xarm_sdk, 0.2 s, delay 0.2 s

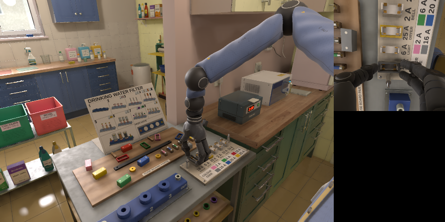R 636 -197 42, -1 0 -100, -100 -5 1, 52, tips 0 -38 177, 15 36 178, -15 36 178. Base. Camera 107 310 596, 75 -52 -41, -59 -81 -4
arm.set_servo_cartesian([635.5, -196.9, 42.3, 179.6, -0.1, -87.2])
arm.set_gripper_position(289)
arm.move_thumb(0.0, -38.3, 176.7)
arm.move_index(15.2, 36.0, 177.9)
arm.move_middle(-15.2, 36.1, 178.0)
base.move(0.0, 0.0, 0.0)

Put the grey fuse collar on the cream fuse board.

arm.set_servo_cartesian([635.0, -196.9, 23.8, 179.7, -0.1, -87.3])
arm.set_gripper_position(206)
arm.move_thumb(0.0, -32.9, 175.9)
arm.move_index(15.2, 31.7, 177.2)
arm.move_middle(-15.2, 31.9, 177.1)
